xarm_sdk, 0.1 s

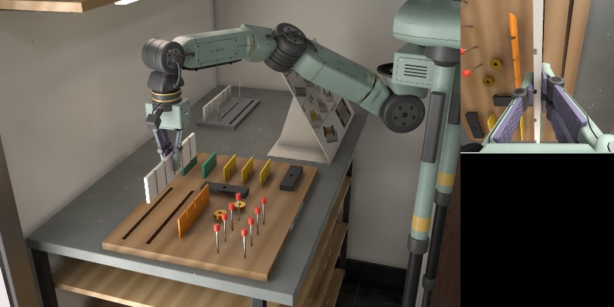R 583 532 159, 0 0 -100, 98 22 0, 8. Base. Camera -135 1394 690, 49 -76 -42, -85 -53 -3
arm.set_servo_cartesian([582.9, 532.1, 158.6, -180.0, 0.0, 102.4])
arm.set_gripper_position(55)
base.move(0.0, 0.0, 0.0)

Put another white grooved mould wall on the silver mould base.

arm.set_servo_cartesian([587.1, 528.7, 158.6, -180.0, 0.0, 101.4])
arm.set_gripper_position(0)
base.move(0.0, -0.1, 0.0)
